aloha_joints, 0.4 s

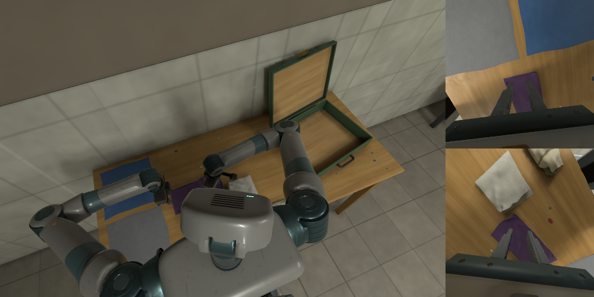R joints 65 29 -91 127 59 -92 54, 434 -77 99, 9 2 -100, -68 73 -5, 40. L joints 68 41 -93 126 63 -82 -10, 466 148 99, 7 -7 -100, 99 -10 7, 36. Torso joints 807. Base. Camera -27 19 1168, 51 -17 -84, -37 -93 -4
[1.194, 0.719, -1.617, 2.195, 1.102, -1.427, -0.170, 0.28, 1.134, 0.511, -1.591, 2.225, 1.030, -1.607, 0.949, 0.31, 0.807, 0.000, 0.000, 0.000]

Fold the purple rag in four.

[1.248, 0.694, -1.651, 2.101, 1.177, -1.391, -0.560, 0.28, 1.106, 0.461, -1.555, 2.189, 1.054, -1.651, 1.121, 0.34, 0.807, 0.000, 0.000, 0.000]
